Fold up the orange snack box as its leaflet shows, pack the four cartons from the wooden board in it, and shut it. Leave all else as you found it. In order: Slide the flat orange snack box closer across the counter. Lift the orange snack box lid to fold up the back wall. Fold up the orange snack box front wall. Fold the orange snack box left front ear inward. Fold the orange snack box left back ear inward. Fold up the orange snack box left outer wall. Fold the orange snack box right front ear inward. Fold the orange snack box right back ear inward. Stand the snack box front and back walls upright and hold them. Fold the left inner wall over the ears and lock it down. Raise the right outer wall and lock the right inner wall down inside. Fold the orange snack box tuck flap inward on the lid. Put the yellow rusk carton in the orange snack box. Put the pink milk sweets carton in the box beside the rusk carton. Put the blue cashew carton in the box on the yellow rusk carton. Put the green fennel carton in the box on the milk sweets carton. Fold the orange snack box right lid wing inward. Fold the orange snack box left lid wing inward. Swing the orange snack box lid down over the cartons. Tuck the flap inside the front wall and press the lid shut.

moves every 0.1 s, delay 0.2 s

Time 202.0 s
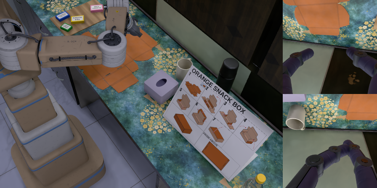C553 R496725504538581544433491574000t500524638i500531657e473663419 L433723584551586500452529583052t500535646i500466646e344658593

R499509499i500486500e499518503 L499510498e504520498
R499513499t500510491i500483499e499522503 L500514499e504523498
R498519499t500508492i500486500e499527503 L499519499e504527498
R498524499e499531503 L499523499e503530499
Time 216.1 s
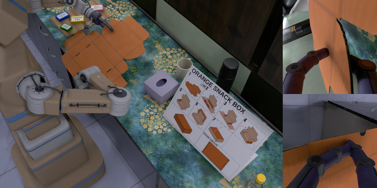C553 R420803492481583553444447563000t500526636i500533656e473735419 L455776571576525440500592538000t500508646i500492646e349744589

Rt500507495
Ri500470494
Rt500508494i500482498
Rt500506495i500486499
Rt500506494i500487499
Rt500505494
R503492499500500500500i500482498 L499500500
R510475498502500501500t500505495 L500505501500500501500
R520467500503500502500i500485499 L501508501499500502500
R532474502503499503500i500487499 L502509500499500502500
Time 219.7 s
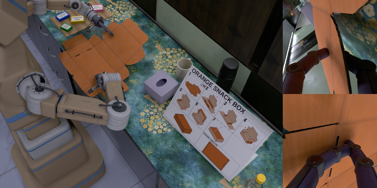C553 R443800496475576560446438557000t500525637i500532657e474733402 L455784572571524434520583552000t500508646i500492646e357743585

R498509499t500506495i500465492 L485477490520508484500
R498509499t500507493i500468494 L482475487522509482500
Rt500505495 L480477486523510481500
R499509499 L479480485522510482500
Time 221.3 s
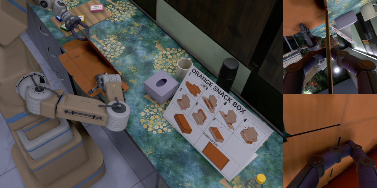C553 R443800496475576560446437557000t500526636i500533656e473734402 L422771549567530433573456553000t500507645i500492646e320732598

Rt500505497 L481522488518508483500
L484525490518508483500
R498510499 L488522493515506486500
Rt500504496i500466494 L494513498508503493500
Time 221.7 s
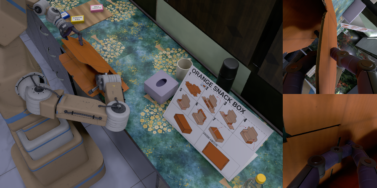C553 R443801496475576560447437557000t500527636i500534656e473734402 L413778542567530432562428529000t500507645i500492646e314733597

hold
hold
Rt500504496
hold
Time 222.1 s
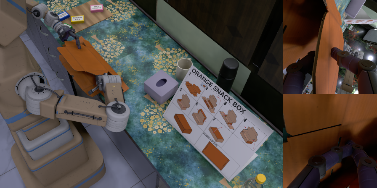C553 R443801496475575561447437556000t500527636i500534656e473734402 L411781541567530432555419519000t500508646i500493646e312735597

R498510499
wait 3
L504500504496498505500t500495498i500506498
L510490508488494513500t500499500i500501500
L517481513482491520500t500502500i500498500e510491503
L522478516480490522500t500504500i500496500e514490503
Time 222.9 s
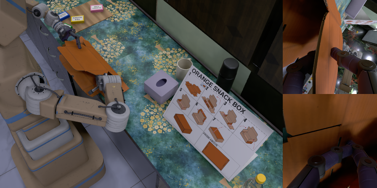C553 R443801496475575561447437556000t500527636i500534656e473734401 L412780541567530432558422523000t500508646i500493647e313735597

L523479516480490521500t500509500i500491500e516493502
L524481517480490520500t500522500i500479500
L525485517480491520500t500530499i500471500
L526489519479491521500t500530498
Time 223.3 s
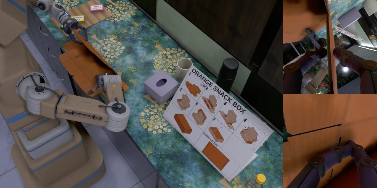C553 R443801496475575561447437556000t500527636i500534656e473734402 L422771549567531433573457553020t500520646i500483647e319732598

Ri500466493 L527493519480490521500t500516499
Rt500505497 L527496519480490520500t500502500
L527500519479490520500t500496501
Rt500504497 L527505519478489521500t500495501
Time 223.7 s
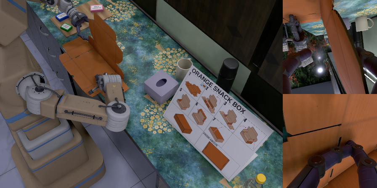C553 R443801496475576561447437556000t500527636i500534656e473734402 L433768557567531432572498570068t500546645i500461647e329732598

Ri500466494 L514503522482491517500
L488494529491495509500
Rt500504496 L468485535
L461482537
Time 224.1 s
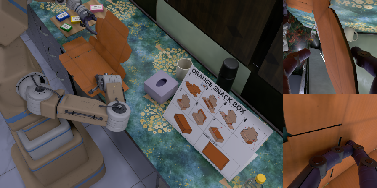C553 R443801496475575561447437556000t500528636i500535656e473734402 L440769565567530432560530574064t500541646i500460647e337734596

L468485531
Ri500466495 L483492516
Rt500504496
hold
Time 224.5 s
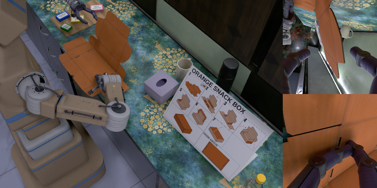C553 R443801496475576561447437557000t500528636i500535656e473734402 L426763579568530433559531574064t500541646i500460647e326729598

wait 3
Ri500466494
hold
hold
R498499499 L479505505496498504500
R498489499 L458510508492496509500
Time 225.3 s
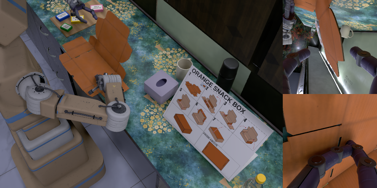C553 R443801496475576561447437556000t500527636i500535656e473734402 L426763579568530433560531574064t500541646i500460647e325729598

R498481500t500505496 L447511501488494514500
R497478503497500498500t500506495i500481497 L447510488485492518500
R494484520492501496500i500487499 L449510478482491521500
R490492540486501494500t500507494i500488499 L451510474481491523500
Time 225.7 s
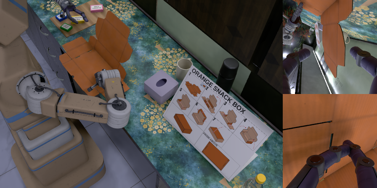C553 R443796496476578558446440559000t500524638i500530656e474731403 L410768580568532434548549573064t500541646i500460647e312729598

R488501552483501493500e488476598 L453512474480491524500
R488507551483501493500t500506494i500487500 L452514474480490524500
R491511535487502495500 L453518473480490524500
R495513516493501497500i500486499 L457522473481491522500
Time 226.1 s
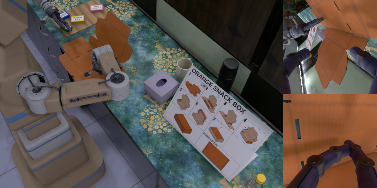C553 R439794513483589542442457569000t500525637i500532656e473723429 L389773570566536434517578560064t500541646i500460647e293727593

R499510504i500486499 L467531477484493518500
R500507500i500483498 L476543484488495514500
Rt500508494i500481498 L485551491492497510500
Ri500477497 L492553495495498506500
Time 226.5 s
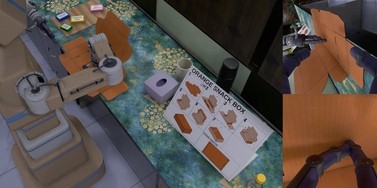C553 R437797519486593535442464573000t500525637i500534657e467721447 L373784560564538434485591538064t500541646i500460647e282722588

R500507499t500506495i500477496 L497546497498499503500e520522508
Rt500507494i500475496 L500535498500499502500
Rt500508493i500470494 L501519499
Rt500510491i500471495 L500507499
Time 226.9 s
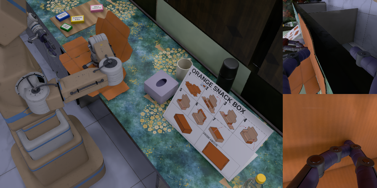C553 R437797520486592535442463573000t500525637i500532656e467721446 L370805559563538432477592531064t500541646i500460647e288731590

Rt500507493i500469495
Ri500466494
Ri500464494 L500498499
Rt500507493
Ri500465494 L500498499
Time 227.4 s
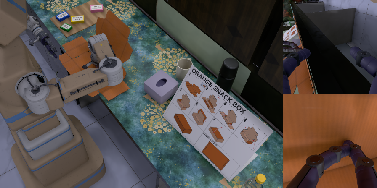C553 R437797520485592535442463572000t500525637i500531656e467721446 L370808559563539433476592531064t500541646i500460647e290733591

Rt500509491i500465493 L501498499
Rt500509492i500467493
Rt500510492i500468493
Rt500508494 L500498499
Rt500509493i500468493
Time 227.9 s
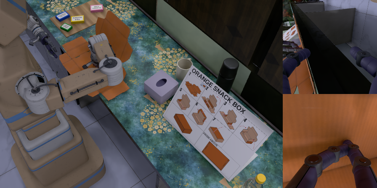C553 R437797520485592536442463572000t500523638i500530657e467721446 L370808559563539433476592532064t500541646i500460647e290733591

Rt500510492 Lt500496501i500501501
Rt500508493 Lt500480504i500508505
Ri500470495 Lt500457503i500519508
Rt500510491i500468494 Lt500440493i500526507
Rt500508493i500470495 Lt500440481i500525504
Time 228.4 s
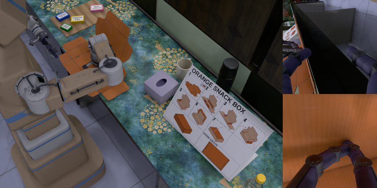C553 R437797520485592536442463572000t500523638i500530657e467721446 L370808559563539433476592532039t500521651i500465652e290733591

Rt500508492i500468494 Lt500459480
Rt500509492 Li500518498
Ri500469494 Lt500484489i500518499
Rt500510492 Lt500487490i500518499
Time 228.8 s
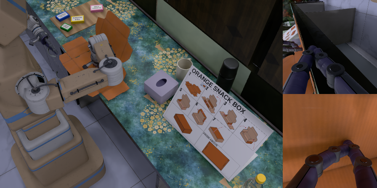C553 R437797520485592536442463572000t500523637i500531657e467721446 L370808559563539433476592532000t500479644i500469658e290733591

Rt500511490i500469493 Lt500487489i500520498
Rt500508494i500468493 Lt500486488
R501509497t500509494i500470494 Lt500483485i500517499
Rt500509493 Lt500482484i500513499
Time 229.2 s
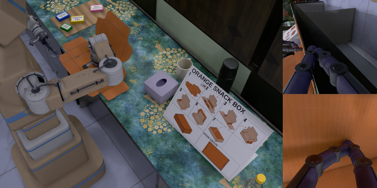C553 R437797520485592536442463572000t500524637i500531657e467721446 L370808559563539433476592532000t500482646i500471658e290733591

Rt500508493i500469494
Rt500508492i500467494 Lt500479482i500511499
Ri500469495 Lt500480482
Rt500507492 Lt500480481i500510499
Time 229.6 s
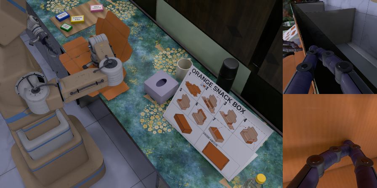C553 R437797520485592536442463572000t500524637i500531657e467721446 L370808559563539433476592532000t500483645i500472658e290733591

Rt500507493 Lt500481481
Rt500509492i500467494 Li500510499
Ri500469494 Lt500483483i500509500
Rt500508494i500468493 L503498495t500483483
L507497489t500482482i500508500
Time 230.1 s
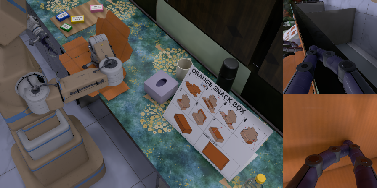C553 R437797520485592536442463572000t500524637i500531657e467721446 L370808559563539433476592532000t500484643i500472658e290733591

Rt500509493i500469494 L515498478t500485485i500512499
Rt500507494i500467493 L523502467t500486487
Ri500470494 L529504460
Rt500509492i500469495 L529506459t500485487i500508500
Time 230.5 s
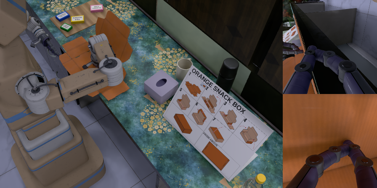C553 R437797520485592536442463572000t500524638i500531657e467721446 L375808552563539433476592532000t500482640i500470658e291734591

Rt500507493i500467494 L530505458t500485487
Rt500508493i500469495 L529505458e528522501
Rt500508492i500468494 L522497467t500486488i500514499
Rt500509492 L511485483t500486489i500512499
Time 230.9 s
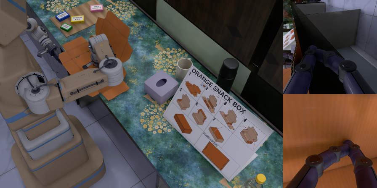C553 R437797520485592536442463572000t500524637i500531657e467721446 L387811535563539433476592531000t500482641i500470658e300743592

Rt500507494 L502474495503500502500i500520496
Rt500508494i500469494 L500470499507501505500t500483485i500517497
Rt500509493i500468493 L502468501510501507500t500485487i500518496
Ri500470494 L506469503511501509500t500485487i500518497
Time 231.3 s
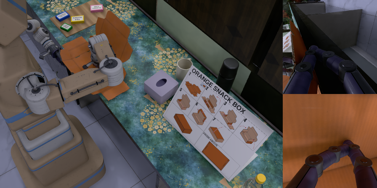C553 R437797520485592536442463572000t500524638i500531657e467721446 L391805529562542434474591534000t500482641i500473658e305744593

Rt500511490i500468494 L510471507512501509500t500487488i500521496
Rt500508493i500469495 L513475511512501510500t500489490i500524495
R500509497t500508493i500467494 L516479512512501510500t500488489i500527495
Ri500469494 L519483514512501510500t500489489i500528495
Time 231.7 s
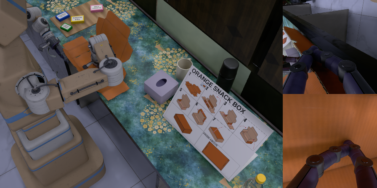C553 R437797520486592536442463573000t500524637i500532657e467721446 L394794531555559441465581548000t500480639i500473657e306736596

Rt500507494i500467493 L520488515511500509500t500487488i500530494
Ri500469494 L520492514510500508500t500488488i500512500
Rt500509493i500467493 L517497512509500507500t500483485i500505500e533485500
Ri500469494 L514500510507500506500t500485486i500504500
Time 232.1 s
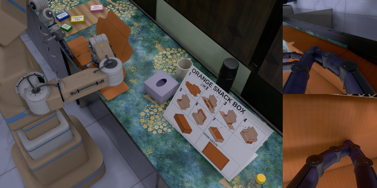C553 R437797520486592536442462573000t500524638i500531657e467721446 L401789537545575452456566561000t500481640i500474657e323728599

Rt500507494i500467493 L513503509505499504500t500486488i500504500
Rt500507493i500469494 L512505508t500488489i500507500
Rt500509491i500472496 L509505505t500489490i500510500
Rt500507493i500470495 L504503503
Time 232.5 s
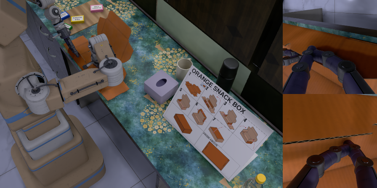C553 R437797520486592536442462573000t500524638i500531657e467721446 L405790541540581457453559566000t500479639i500468658e330725598

Ri500465494 Lt500489490i500514499
Rt500509492i500468495 Li500517499
Rt500509492i500468494 Lt500489491i500520497
Rt500508493i500469494 Li500523496
Rt500509492 L495497500500499500500t500487490i500524495
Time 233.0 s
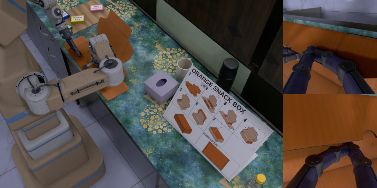C553 R437797520486592536442462573000t500523638i500531657e467721446 L407791542540581457452559566000t500479639i500468658e332726598

Rt500509493 L486493500499499499500t500488490i500518497
Rt500511490i500469493 L474492502496499497500t500491492i500510499
Rt500508494 L463497504491499493500t500490491i500509500
Rt500509494i500468493 L456504507488499491500t500488488
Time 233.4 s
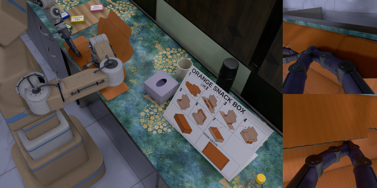C553 R437797520485592536442462572000t500524638i500531657e467721446 L405790541541580456453559565000t500477638i500470657e329726598

Rt500508493i500466493 L453513510488499491500t500491492i500510500
Rt500507494i500469494 L464514509492499493500i500510500
Rt500508492 L483507505496499496500t500491492
Ri500466494 L496501501t500492493
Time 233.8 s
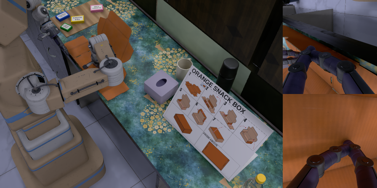C553 R437797520486592536442462573000t500525638i500531656e467721446 L388791544550568446459573555000t500476637i500467657e302728596

Ri500469495 Lt500491492i500510499
Rt500507493 Lt500492493
Ri500467494 Lt500491492i500510499
Rt500509492i500468494 Lt500492494
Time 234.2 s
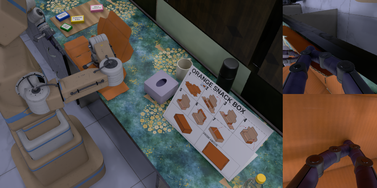C553 R437797520486592536442462573000t500524637i500531657e467721446 L384793545553564444462576552000t500477638i500467657e296728594

L500500499t500491493i500511499
Rt500508494i500470494 L500500498t500493494i500511498
Ri500468493 Lt500491493
Rt500509492 Lt500492493
Ri500470494 Lt500490491i500511499
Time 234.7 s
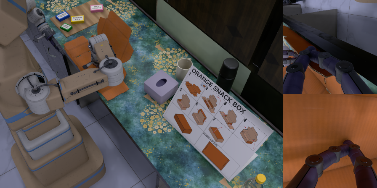C553 R437797520486592536442462573000t500524638i500531657e467721446 L384793545553564444462576552000t500475637i500468656e296728594

Rt500507494 Lt500494494i500511500
R501509493t500508493i500469495 Lt500493493
R503509489t500508492i500467494 Lt500494494i500511500
R505509484t500509492 Lt500494494i500513499
R507508480t500506494i500466494 Lt500492493i500511500
